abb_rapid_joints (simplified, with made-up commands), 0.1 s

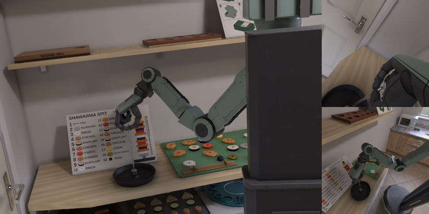R joints -55 36 93 26 -100 -34, 364 573 1114, 0 0 -100, -17 98 0, 0, tips 23 45 129, 27 66 130, 8 54 76, -13 52 67. Torso joints 748. Base. Camera -1034 226 1617, 95 13 -28, 11 -99 -9
MoveAbsJ [-54.5,36.2,93.1,25.9,-100.5,-34.0], v10, fine, tool0;
g_MoveTo 0.0;
Set_thumb [22.5,45.3,128.8];
Set_index [26.8,66.3,130.5];
Set_middle [8.0,53.6,75.6];
Set_ring [-13.4,51.7,67.4];
Set_torso [748.4];
Set_base [0.0,0.0,0.0];

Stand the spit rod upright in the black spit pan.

MoveAbsJ [-57.8,32.6,100.0,12.9,-97.4,-15.5], v600, fine, tool0;
Set_thumb [24.4,57.7,122.6];
Set_index [27.6,52.3,120.7];
Set_middle [8.0,53.6,75.5];
Set_ring [-13.4,51.8,67.4];
Set_base [-0.2,0.0,0.0];
